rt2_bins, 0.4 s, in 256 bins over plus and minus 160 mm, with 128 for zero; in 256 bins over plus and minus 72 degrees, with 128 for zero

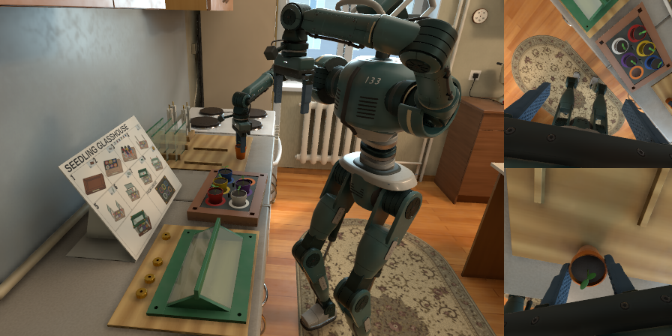R 300 -436 58, 0 0 -100, -17 -99 0, 50. L 413 53 378, 0 0 -100, 0 -100 0, 110. Base. Camera 940 757 596, -46 -78 -42, -87 50 2

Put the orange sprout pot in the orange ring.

0 130 131 149 128 128 128 152 128 128 128 128 128 128 0 128 128 128
